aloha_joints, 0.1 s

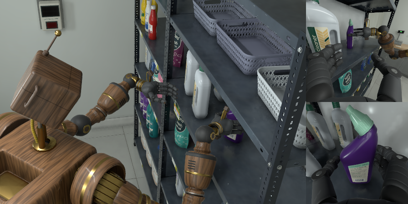R joints 33 37 109 19 -62 110, 721 -441 118, 97 -16 -17, -17 -99 0, 87, tips 0 -53 146, 23 53 147, 0 52 147, -23 52 147. L joints 65 -12 46 -97 87 -159, 707 -121 118, -9 -100 0, -100 9 0, 73, tips 0 46 145, 23 -44 146, 0 -44 146, -23 -44 146. Torso joints 848. Camera -641 -838 1094, 72 43 -55, 53 -85 3
[1.138, -0.203, 0.803, -1.685, 1.511, -2.767, 0.58, 0.000, 0.046, 0.145, 0.023, -0.044, 0.146, 0.000, -0.044, 0.146, -0.023, -0.044, 0.146, 0.584, 0.650, 1.909, 0.324, -1.090, 1.923, 0.69, 0.000, -0.053, 0.146, 0.023, 0.053, 0.147, 0.000, 0.052, 0.147, -0.023, 0.052, 0.147, 0.848]

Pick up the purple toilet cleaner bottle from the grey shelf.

[1.138, -0.203, 0.804, -1.685, 1.511, -2.767, 0.58, 0.000, 0.046, 0.145, 0.023, -0.044, 0.147, 0.000, -0.044, 0.147, -0.023, -0.044, 0.147, 0.584, 0.648, 1.910, 0.323, -1.091, 1.922, 0.53, 0.000, -0.035, 0.145, 0.023, 0.043, 0.147, 0.000, 0.042, 0.147, -0.023, 0.042, 0.147, 0.848]
